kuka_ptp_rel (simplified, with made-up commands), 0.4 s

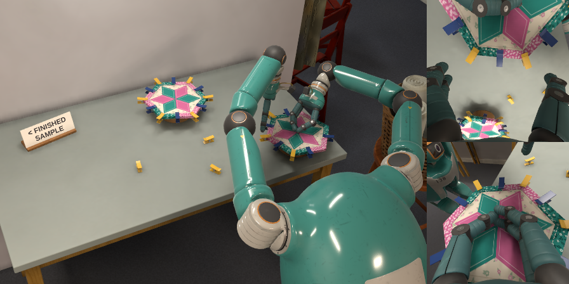R joints 104 73 -71 77 149 -89 5, 514 -168 885, -41 72 -56, 90 42 -12, 0, tips 0 -9 144, 12 2 146, -12 -1 142. L joints 132 16 -65 43 89 -103 17, 591 -87 921, 1 0 -100, -78 62 -1, 126, tips 0 88 137, 12 -87 138, -12 -87 139. Torso joints 324. Base. Camera -693 833 2182, 65 -36 -67, -45 -89 5

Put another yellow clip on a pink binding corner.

R: PTP_REL {A1 3.53, A2 1.19, A3 2.32, A4 0.36, A5 0.98, A6 -2.98, A7 4.71}
R: SET_thumb({thumb_x 0.0, thumb_y 3.2, thumb_z -1.1})
R: SET_index({index_x 0.0, index_y -1.9, index_z -0.3})
R: SET_middle({middle_x 0.0, middle_y -2.5, middle_z -1.3})
L: PTP_REL {A1 -0.24, A2 0.74, A3 0.15, A4 1.60, A5 0.12, A6 -0.09, A7 0.84}
